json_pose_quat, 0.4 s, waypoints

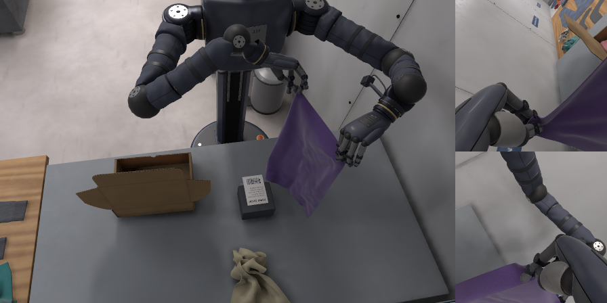R 389 75 450, 52 27 -81, -16 96 22, 0, tips 10 64 116, 21 44 123, 3 72 127, -13 68 122, -28 83 110. L 627 161 455, 39 -20 -90, -24 92 -31, 0, tips 19 -42 125, 23 -53 127, 7 -46 125, -13 -47 122, -28 -49 109. Base. Camera 986 -212 1196, -49 9 -87, 14 99 3
{"right": {"position": [0.389, 0.075, 0.450], "rotation": [0.279, -0.046, 0.951, 0.128], "gripper": 0.000, "thumb": [0.010, 0.064, 0.116], "index": [0.021, 0.044, 0.123], "middle": [0.003, 0.072, 0.127], "ring": [-0.013, 0.068, 0.122], "little": [-0.028, 0.083, 0.110]}, "left": {"position": [0.627, 0.161, 0.455], "rotation": [0.183, -0.149, 0.963, -0.131], "gripper": 0.000, "thumb": [0.019, -0.042, 0.125], "index": [0.023, -0.053, 0.127], "middle": [0.007, -0.046, 0.125], "ring": [-0.013, -0.047, 0.122], "little": [-0.028, -0.049, 0.109]}, "base": [0.000, 0.000, 0.000]}

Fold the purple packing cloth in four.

{"right": {"position": [0.387, 0.077, 0.452], "rotation": [0.281, -0.047, 0.950, 0.127], "thumb": [0.020, 0.079, 0.107], "index": [0.019, 0.032, 0.117], "middle": [0.004, 0.065, 0.125]}, "left": {"position": [0.627, 0.163, 0.457], "thumb": [0.019, -0.077, 0.106], "index": [0.019, -0.031, 0.116], "middle": [0.005, -0.037, 0.120]}}
